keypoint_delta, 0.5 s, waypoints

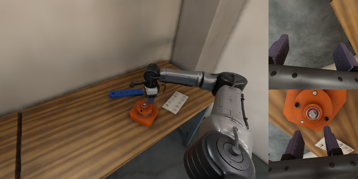R 86 512 527, 0 100 0, -12 0 99, 43. L -366 358 -72, 0 100 0, 26 0 97, 94. Base. Head -75 40. Camera 1516, 0 65 76, 100 0 0

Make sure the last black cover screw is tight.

R490456453506500449494501549 L500500499 B500500500
